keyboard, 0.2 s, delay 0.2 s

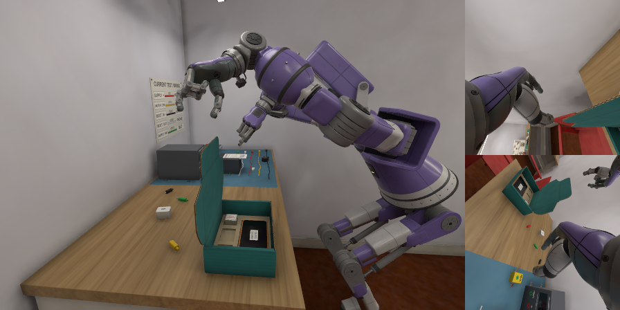R 39 180 898, -49 85 21, -39 0 -92, 28, tips 15 17 124, 15 76 125, 6 43 74, -10 40 66. L -77 31 515, -11 76 -64, 97 22 11, 37, tips 15 -11 124, 15 -82 125, 6 -44 74, -10 -40 66. Base. Camera 375, -1 25 97, 100 2 0

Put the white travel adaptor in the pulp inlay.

B 15 -32 -0.8
